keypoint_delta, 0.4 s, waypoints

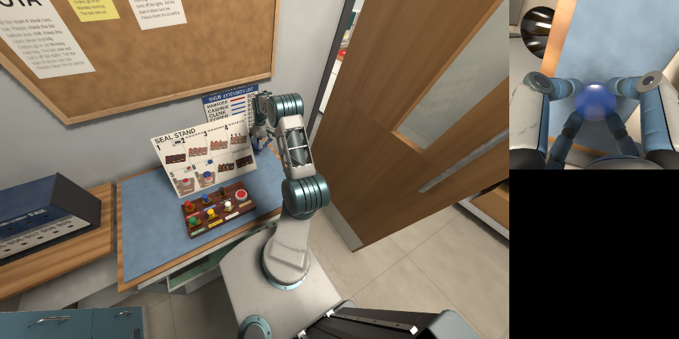R 27 700 724, 0 100 0, -100 0 -9, 51, tips 0 -33 157, 36 0 157, 0 37 157, -35 0 157. Base. Head -26 52. Camera 750, 0 79 61, 100 0 0

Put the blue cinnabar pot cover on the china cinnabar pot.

R557465433485501496514501500t500510497i484500494m500484495r515500494 E503499
